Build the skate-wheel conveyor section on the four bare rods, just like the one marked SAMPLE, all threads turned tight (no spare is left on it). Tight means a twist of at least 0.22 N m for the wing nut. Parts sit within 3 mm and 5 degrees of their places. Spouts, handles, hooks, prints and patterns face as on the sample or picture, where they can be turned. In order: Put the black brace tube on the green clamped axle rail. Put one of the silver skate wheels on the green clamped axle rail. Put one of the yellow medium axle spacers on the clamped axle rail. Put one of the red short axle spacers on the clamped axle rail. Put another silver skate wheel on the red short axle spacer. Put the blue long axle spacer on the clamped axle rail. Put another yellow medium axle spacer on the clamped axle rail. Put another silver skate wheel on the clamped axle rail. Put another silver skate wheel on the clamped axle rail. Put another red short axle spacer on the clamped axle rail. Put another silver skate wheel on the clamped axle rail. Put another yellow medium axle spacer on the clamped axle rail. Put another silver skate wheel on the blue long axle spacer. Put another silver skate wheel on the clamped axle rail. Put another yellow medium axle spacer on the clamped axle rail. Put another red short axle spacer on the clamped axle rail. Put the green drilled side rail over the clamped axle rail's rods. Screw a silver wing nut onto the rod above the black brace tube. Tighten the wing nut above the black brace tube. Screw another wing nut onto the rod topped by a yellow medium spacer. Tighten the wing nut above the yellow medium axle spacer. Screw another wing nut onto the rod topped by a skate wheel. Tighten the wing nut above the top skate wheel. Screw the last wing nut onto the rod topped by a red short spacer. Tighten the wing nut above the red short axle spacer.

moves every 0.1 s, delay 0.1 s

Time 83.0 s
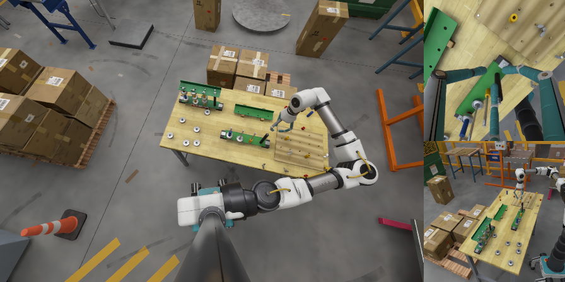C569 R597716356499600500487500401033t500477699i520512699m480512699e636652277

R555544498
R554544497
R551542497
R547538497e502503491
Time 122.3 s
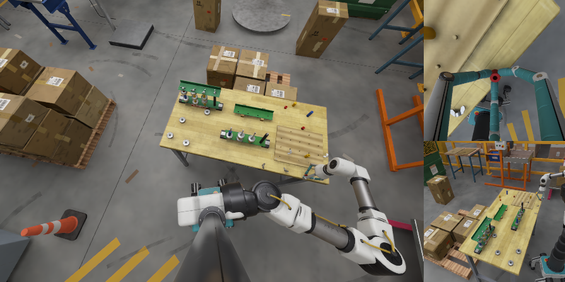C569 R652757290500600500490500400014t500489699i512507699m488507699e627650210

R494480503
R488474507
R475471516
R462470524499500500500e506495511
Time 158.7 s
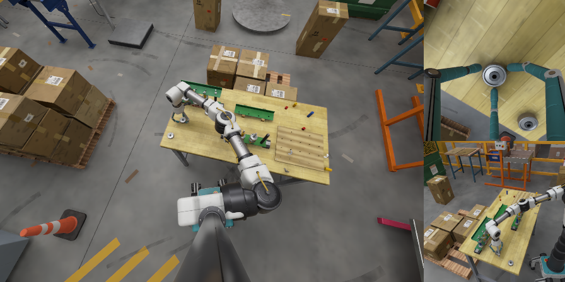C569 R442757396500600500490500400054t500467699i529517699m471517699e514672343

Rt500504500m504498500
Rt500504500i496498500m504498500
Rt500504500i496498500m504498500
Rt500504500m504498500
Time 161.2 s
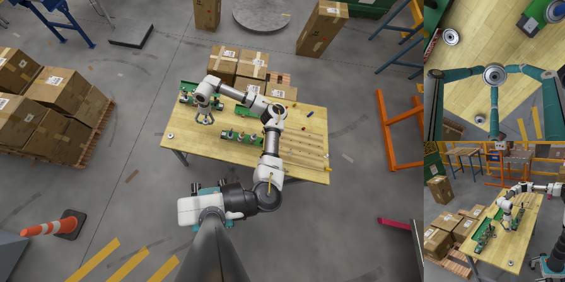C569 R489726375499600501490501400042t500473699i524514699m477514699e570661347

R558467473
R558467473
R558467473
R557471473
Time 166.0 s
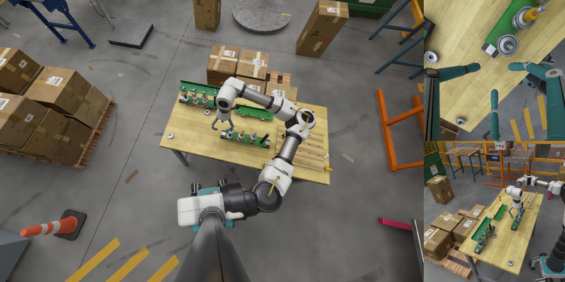C569 R512714359500600500490500400061t500463699i532518699m468519699e596655335

R433524501
R433525501
R433525502
R433525502
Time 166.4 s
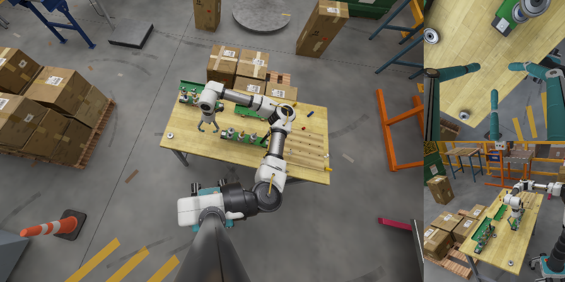C569 R490722360501600500490500400061t500463699i532518699m468519699e578659344

R433525502e443511512
R433526501e442511509
R433525501e441511506
R433525501e439511503
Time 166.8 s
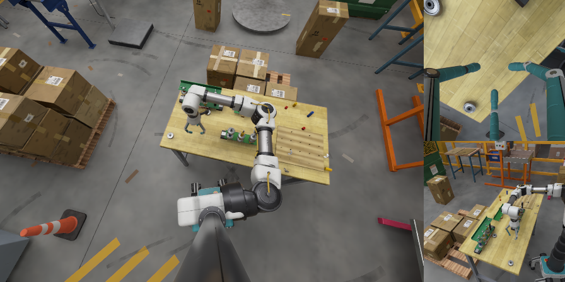C569 R469730361500600500490500400061t500463699i532518699m468519699e559663349

R433525502
R433525502
R433525502
R433525502
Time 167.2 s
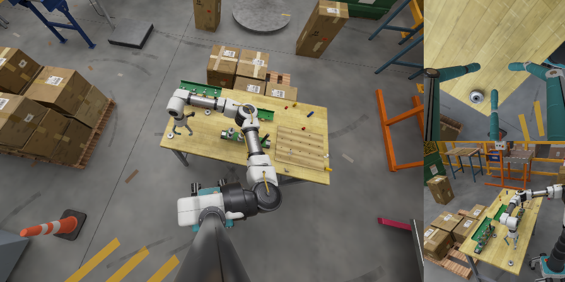C569 R449739362501600500490500400061t500463699i532518699m468519699e539666350

R436524502
R440522501
R450519501
R461514500
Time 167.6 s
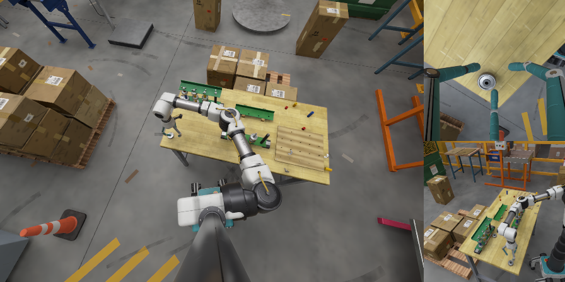C569 R430746363501600500490500400061t500463699i532518699m468519699e519669346

R474509500
hold
hold
R498500499
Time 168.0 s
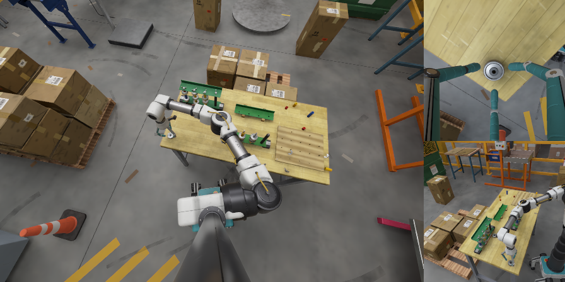C569 R422749364500600500490500400061t500463699i532518699m468519699e509670342

hold
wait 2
R499506499
R499514499
R499520499
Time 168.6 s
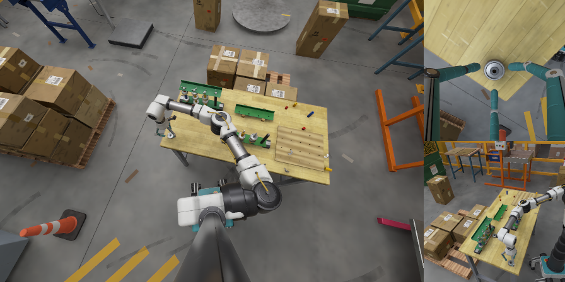C569 R422750364500600501490501400061t500463699i532518699m468519699e508671341

R499521499
R500514499
R500508499
hold
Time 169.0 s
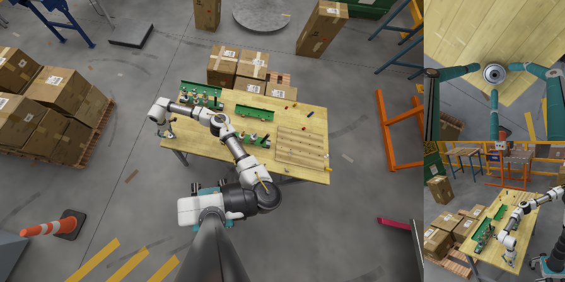C569 R421756364500600500490500400061t500463699i532518699m468519699e507674340

hold
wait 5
R501499499
hold
hold
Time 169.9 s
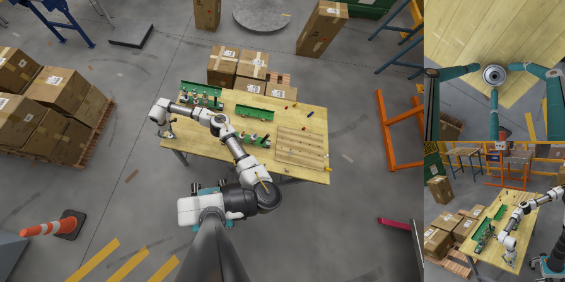C569 R421757364500600501490501400061t500463699i532518699m468519699e507674340

hold
hold
Rt500505500i496498500m504497500
hold
Rt500505500i496498500m504497500
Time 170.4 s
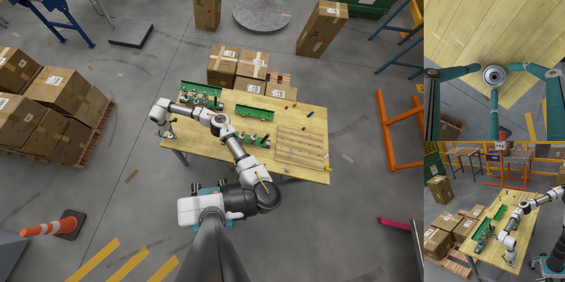C569 R422757364500600501490501400056t500466700i530517699m470517700e508674340

Rt500505500i496498500m504498500
Rt500505500i496497500m505498500
Rt500505500i496497500m504498500
Rt500501500i496497500m500499500
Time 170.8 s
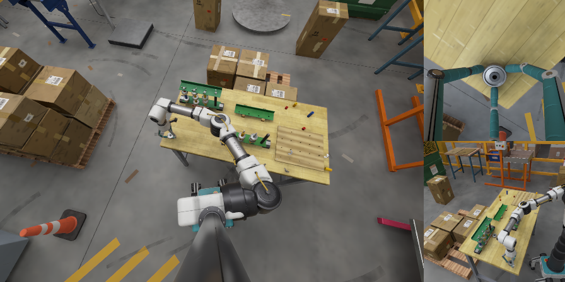C569 R422757364500600501490501400046t500471700i526515699m475515700e508674340

Rt500505498i494497498m506496498
Rt500510497i488493496m513492496
Rt500515496i483490495m519489494
R499496498i483490495
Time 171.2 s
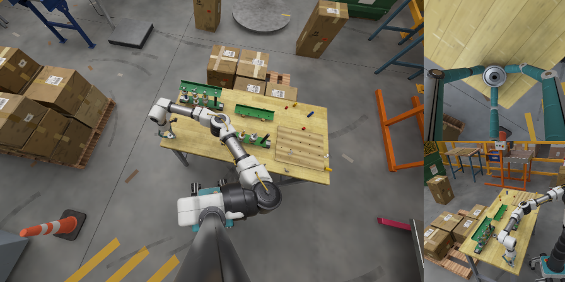C569 R422757364500600501490501400043t500473699i524514699m476514699e508674340

R499491498
R503483498t500513497
R510476498
R525471498
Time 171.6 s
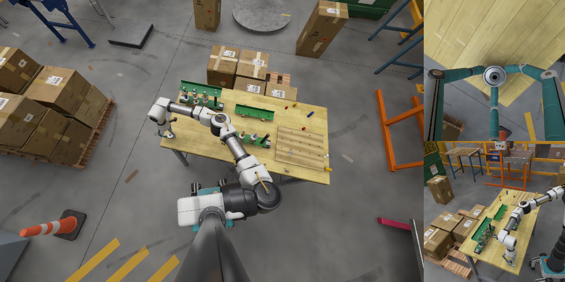C569 R422754364500600501490501400042t500473699i524514699m476514699e508673341

R542469496
R557469495
R565469494499500500500
R569469493
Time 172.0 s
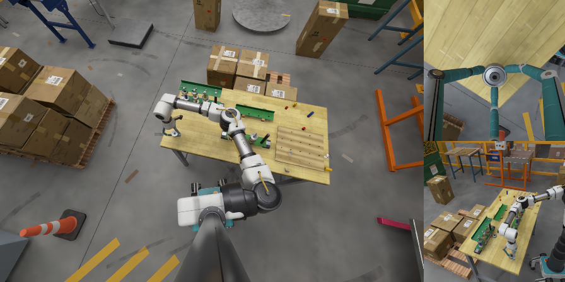C569 R435745363500600501490501400042t500473699i524514699m476514699e520669346

R569469493
R570470493
R569469493
R569469493
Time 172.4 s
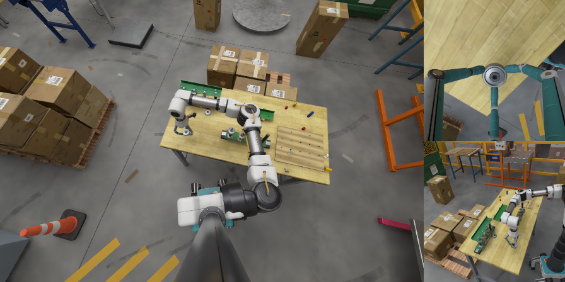C569 R456736361499600501490501400042t500473699i524514699m476514699e542666350

R568470493
R568470493
R568470493i482491495m517489495
R568470493
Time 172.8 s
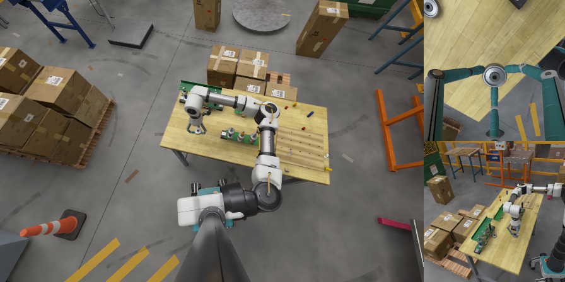C569 R474728359499600501490500400042t500473699i524514699m476514699e563661348

R569469493
R569469493
R569469493
R569471493
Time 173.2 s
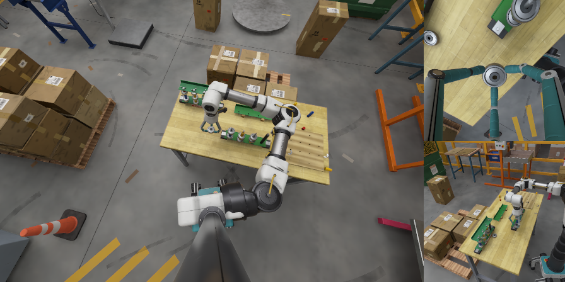C569 R499718357499600500490500400042t500473699i524514699m476514699e583657342

R569473493
R570478493
R571483493
R571489493
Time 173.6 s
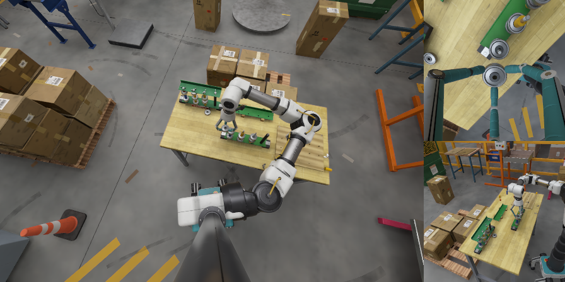C569 R520710356499600500490500400042t500473699i524514699m476514699e602654332

R568494493
R558498494
R544499495
R528499496
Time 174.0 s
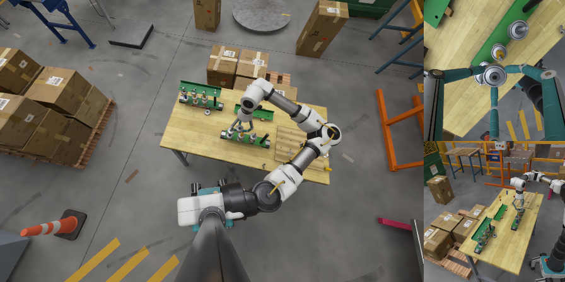C569 R540708354499600500490500400042t500473699i524514699m476514699e617654317

R515499498
hold
R501499499
hold
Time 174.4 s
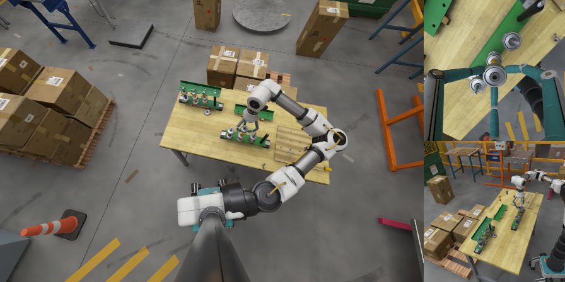C569 R546708354499600500490500400042t500473699i524514699m476514699e621654311

hold
hold
hold
R498498499
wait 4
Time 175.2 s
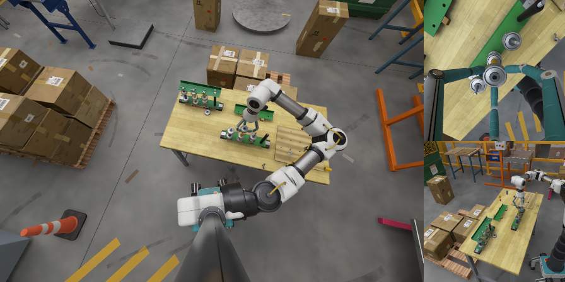C569 R546708354500600500490500400042t500473699i524514699m476514699e621654311

R499503499
R499507499
R499511499
R499513499t500512497i483490495m518490495
R499518499
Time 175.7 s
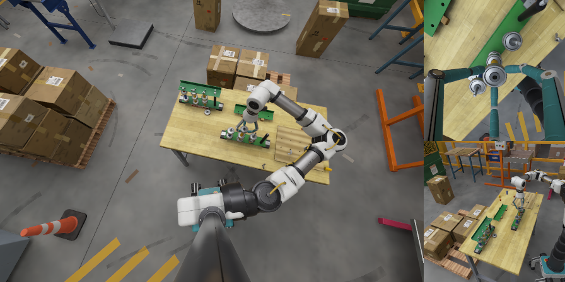C569 R546710354500600500490500400042t500473699i524514699m476514699e621654311

R499522499
R499523499
R499519499
R499512499
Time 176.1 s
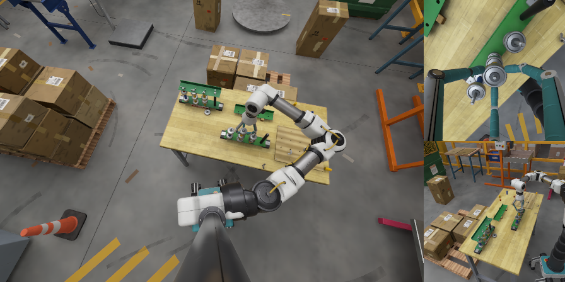C569 R546718354500600500490500400042t500473699i524514699m476514699e622656310

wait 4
Rt500506499i491496498m509495498
Rt500499500i500500501m500500501
Ri501500500m499500500
Rt500498500i501501500m499501500
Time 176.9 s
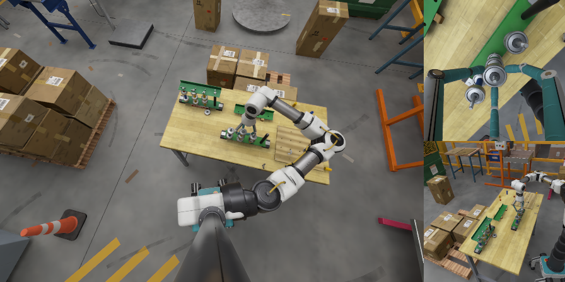C569 R546720354500600500490500400045t500472699i525515700m475515700e622657310

Rt500498500i501501499m499501499
Rt500498500i502501500m498501500
Rt500494500i505503500m495502500
hold
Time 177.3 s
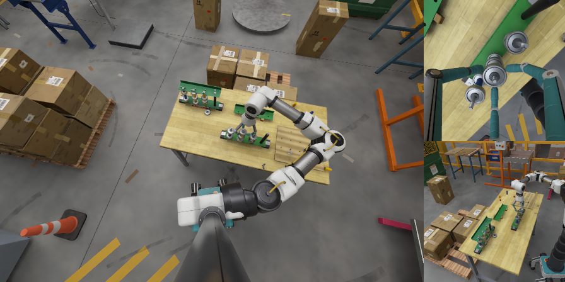C569 R546720354500600500490500400048t500470699i527516699m474516699e622657310

hold
hold
R499496499
R499491499
R499483499e502492498
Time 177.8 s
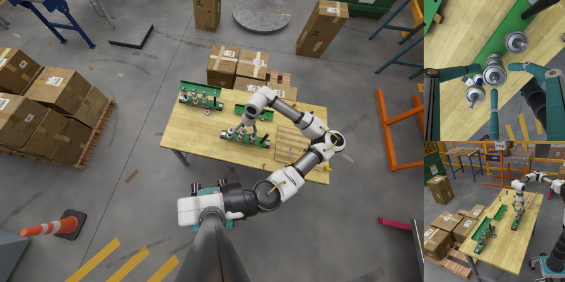C569 R546720354500600500490500400058t500465699i531518699m470517699e622657310

R499473498
R499466498
R499461499
R499463499
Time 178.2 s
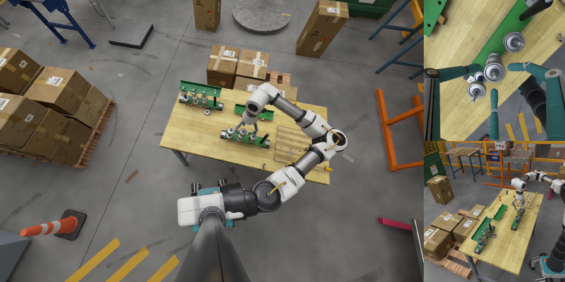C569 R546715354500600500490500400058t500465699i531518699m470517699e622654310

R499470499t500499500
R498479499
R499488498
hold
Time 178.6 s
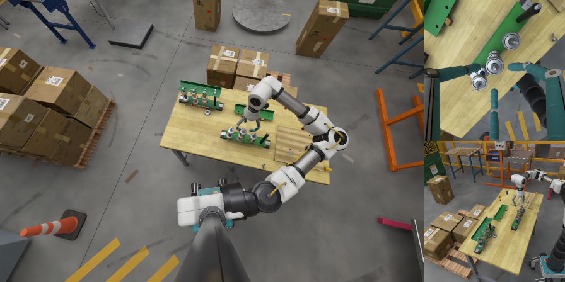C569 R546704354500600500490500400059t500464699i531518699m470517699e621652312

hold
hold
hold
B500499500
B499492500
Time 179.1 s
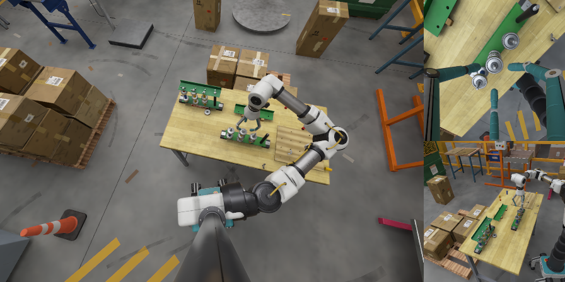C569 R546702354500600500490500400059t500464699i531518699m470518699e621651312

B499483500
B498472499
B498463499
B497454499
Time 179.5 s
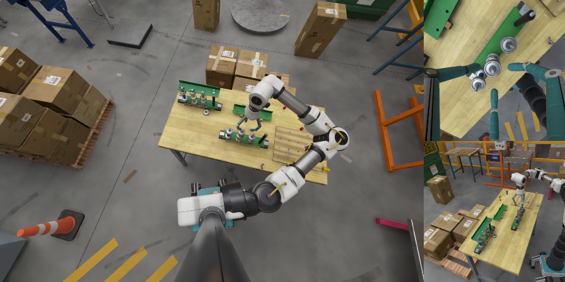C569 R549702354500600500490500400059t500464699i531518699m470518699e625651311

B496448499
B495443499
B495439499
B496436499
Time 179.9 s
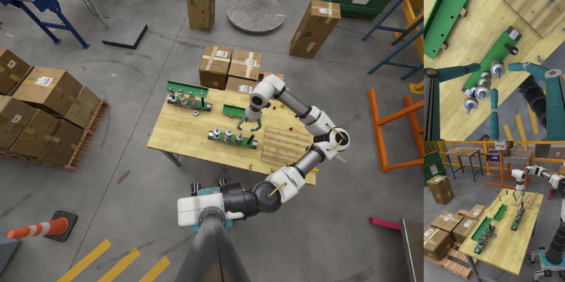C569 R548702354500600500490500400059t500464699i531518699m470518699e624651311

B496434499
B495434498
B495435498
B495438499
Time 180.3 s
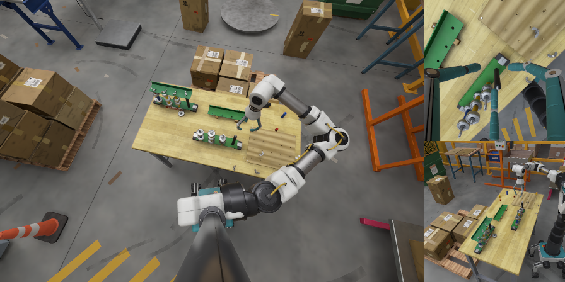C569 R547703354500600500490500400059t500464699i531518699m470518699e622651311

B496441499
B496447499
B497454499
B497461499
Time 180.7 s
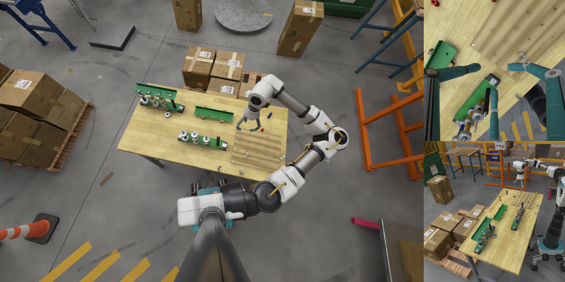C569 R546703354499600500490500400059t500464699i531518699m470518699e620651312

B498469499
B498479499
B499489500
hold
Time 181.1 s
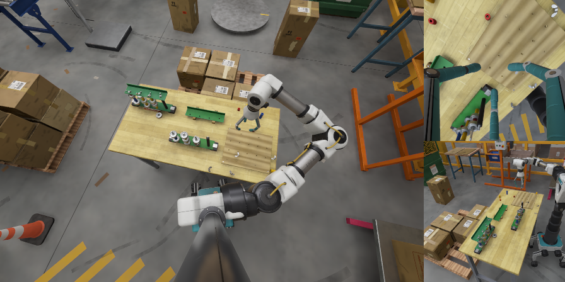C569 R544703353499600500490500400059t500464699i531518699m470518699e617651312

hold
hold
hold
hold
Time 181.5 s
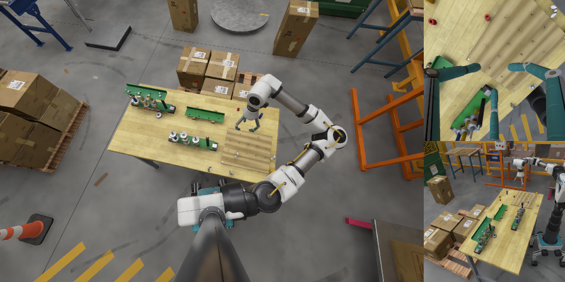C569 R545702353500600500490500400059t500464699i531518699m470518699e619651313

hold
hold
hold
hold
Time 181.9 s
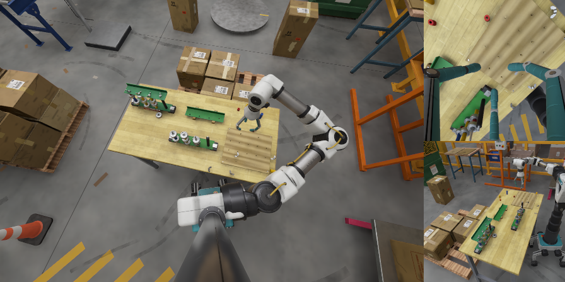C569 R546702354500600500490500400059t500464699i531518699m470518699e621651312

hold
R501502505t500505500i496497500m505497500
R503507512t500510500i491494500m510495500
R506515525t500511500i490494500m509495500
R509522537t500502500i496498499m504498499
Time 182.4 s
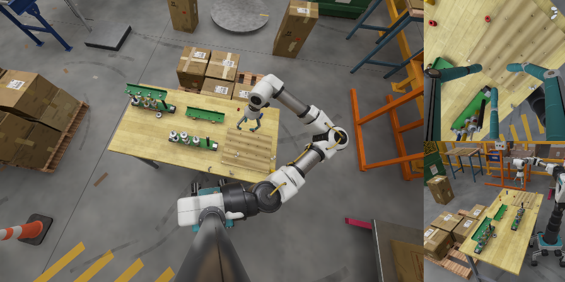C569 R547703355500600500490500400048t500469699i527515699m474515699e621652312

R512528549t500507499i491495498m509494498
R514532556t500499500i500501500m500499500
R516534560t500505499i495497499m505497499
R516536561t500500501i502501501m497502501
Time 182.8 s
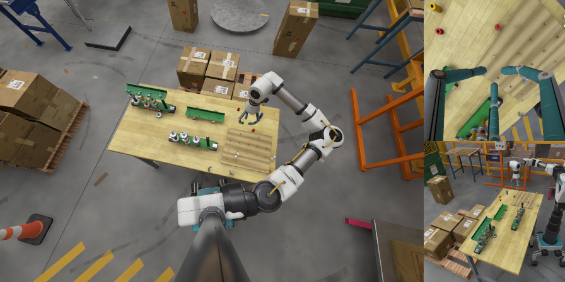C569 R550711368499600499490499400030t500477699i518510698m483510698e618654315

R516536561t500503500i496498500m504498500
R516536561t500499501i502501501m497502501
R516535561i502501501
R516535561
